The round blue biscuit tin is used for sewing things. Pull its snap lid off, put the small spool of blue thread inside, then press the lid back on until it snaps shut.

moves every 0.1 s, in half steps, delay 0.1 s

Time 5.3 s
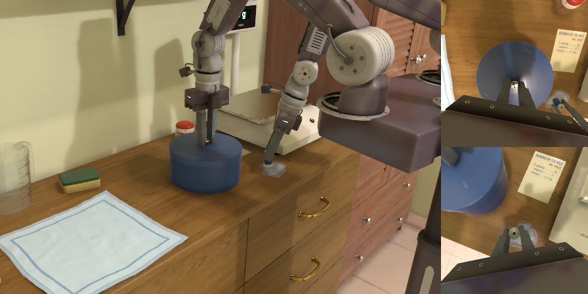C523 R541631553471595505517500598025e586508545 L496618539500600500580500560020e528500514

R503400499500500500500 L492442476
R500404500 L480440452
R498424499 L469460426
R496448499 L460484409500500500500
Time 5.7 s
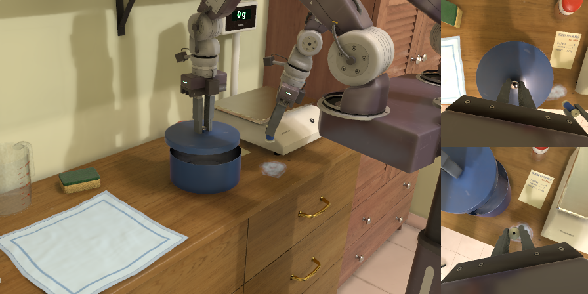C523 R541612553471595505517500598025e596494543 L492607530500600500580500560020e530493506

R496472499 L457498402
L457500402
L458498404
L461498412
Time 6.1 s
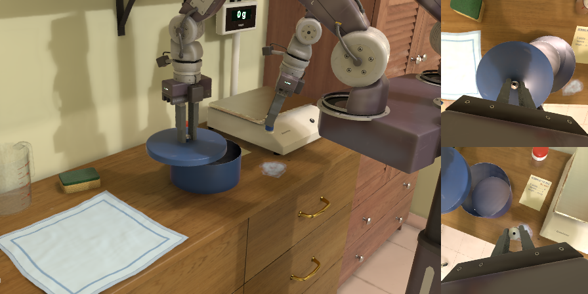C523 R540609553471596505517500598025e597493543 L482607510500600501580499560020e524493495

L472498429
L480498452
L492498476
hold
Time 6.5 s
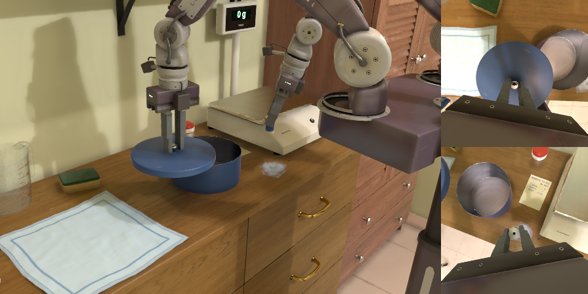C523 R540609553471596505517500598025e598493543 L478607498500600500580500560020e522494489

L503498499
hold
hold
R486498492500496500500
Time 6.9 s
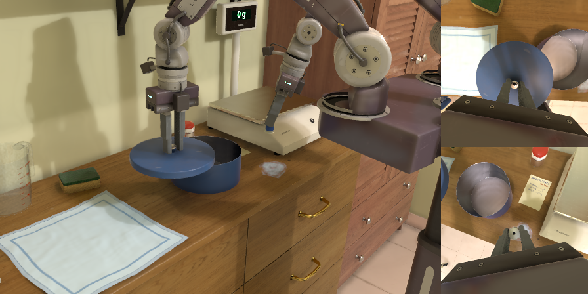C523 R540609553471596505517500598025e597493543 L477607498500600500580500560020e522494489

R463498484500494500500
R437498474500492500500
R416498463499488502500
R403498458499488502500
